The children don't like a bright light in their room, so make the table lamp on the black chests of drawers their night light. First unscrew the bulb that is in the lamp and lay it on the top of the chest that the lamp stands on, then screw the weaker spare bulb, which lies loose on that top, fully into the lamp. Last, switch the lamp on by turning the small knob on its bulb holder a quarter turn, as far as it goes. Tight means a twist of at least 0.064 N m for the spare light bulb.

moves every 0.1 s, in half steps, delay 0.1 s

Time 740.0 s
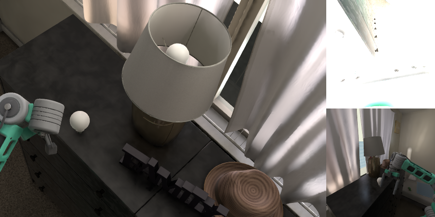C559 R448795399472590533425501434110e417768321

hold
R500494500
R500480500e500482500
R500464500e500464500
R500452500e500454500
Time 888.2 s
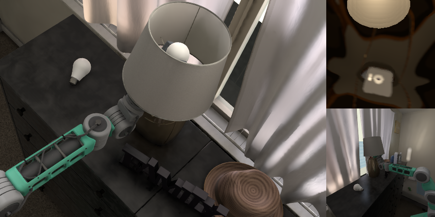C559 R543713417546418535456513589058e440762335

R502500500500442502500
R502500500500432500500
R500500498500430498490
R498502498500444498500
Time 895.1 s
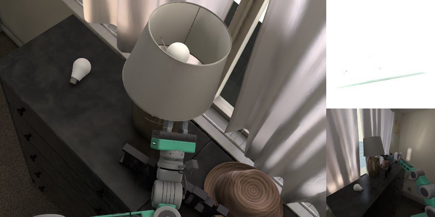C559 R549738404506453588594531510028e471780316

R501496508
R502492516500500500497
R502490520
R500490516500500500497
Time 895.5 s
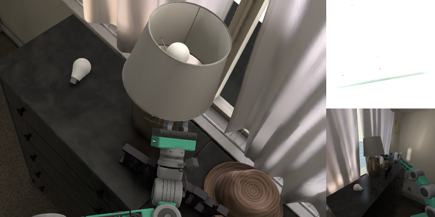C559 R549737405506453588594531510028e471781317

R501492512
hold
hold
hold
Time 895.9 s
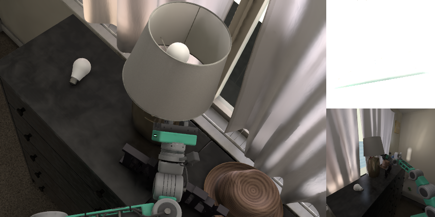C559 R550736408506453588594531510025e472782318

R498498500500500500482
R500500502
hold
hold
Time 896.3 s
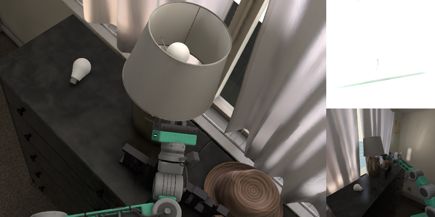C559 R549736408506453588594531510014e472781318

hold
hold
R502500500501494514500
R502500500501486528500
R500500500502478542500
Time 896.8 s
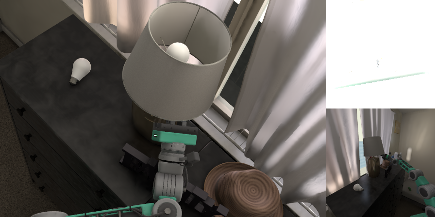C559 R549736408506453588592537513014e471781318

R500500500505472553500
R500500500506470557500
R500500502506468557500
R500500500506468559500
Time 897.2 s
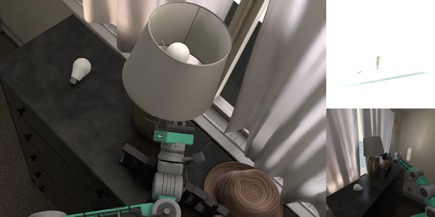C559 R550736408507453588568567530015e471781318

R500500500506468559500
R500500500506468559500
R500500500504470557500
R500500500504470557500
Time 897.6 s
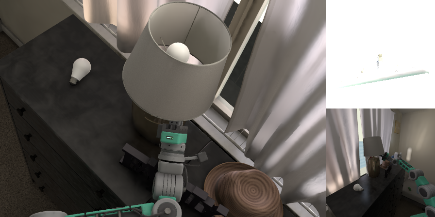C559 R550736408506453588526586544014e471780318

R500498500504470557500
R500498500506470557500
R500498502508470559500
R500498502508470559500
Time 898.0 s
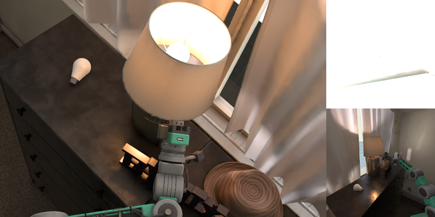C559 R550736408506454589480587546014e472780318

R500496504508470557500
R500496504507476547500
R500496504506484537500
R498496504504492521500
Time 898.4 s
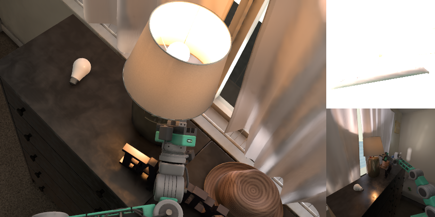C559 R550736408506454588441570541013e472780318

hold
hold
R498494504500500500513
hold
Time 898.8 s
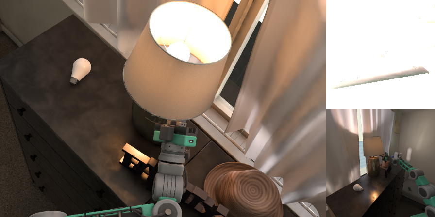C559 R550736408507453588436566540013e471780318

R496496504502500498500
R496496502
hold
R500498500500500500500
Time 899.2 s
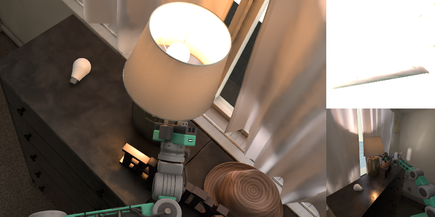C559 R549736408506453588437566540026e471780319

R500500498
R499508488
R498514478
R493518473498502500500
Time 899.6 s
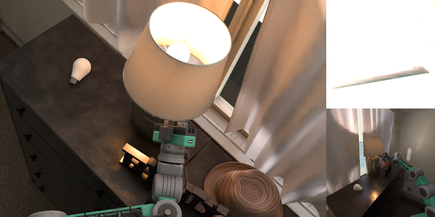C559 R549737407507453588436566540026e471779318

R484520476494504501500
R476518479488508501500
R468516481486512503500
R464516480486514503500
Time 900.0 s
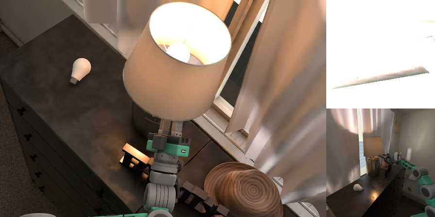C559 R545741401512459590438568540026e461770314

R462518478486514503500
R461518474486516503500
R461518470487516505500
R457518467490516503500
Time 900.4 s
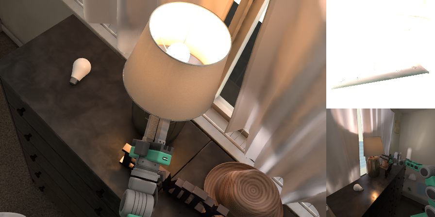C559 R537745395524467591441570541026e443760311

R457518465490518503500
R458518461490520503500
R452516457492518501512
R456514457496518502500
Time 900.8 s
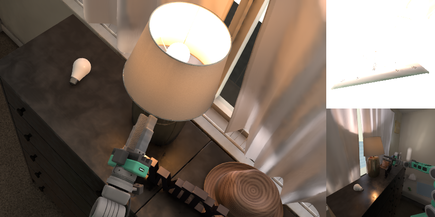C559 R527749387537473589446572544026e424754310

R462514460498516502526
R462512462498516500500
R466512462498516500534
R471510469500512500500
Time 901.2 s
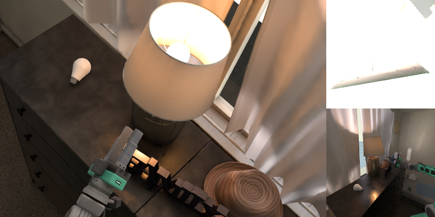C559 R519752378548474584452572550044e407754310

R478508478500508500500
R489506489500506500500
hold
hold
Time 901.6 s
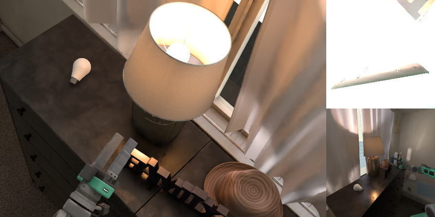C559 R516753375552474582454572552060e401754311

hold
hold
hold
hold
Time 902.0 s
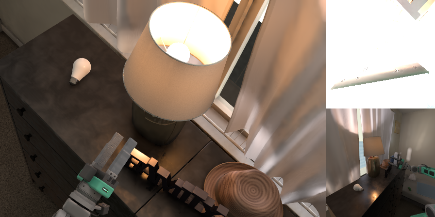C559 R516753375552474582454572552060e401754311

hold
hold
hold
hold
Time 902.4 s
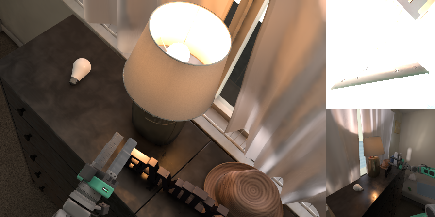C559 R516753375552474582454572552060e401754311

done
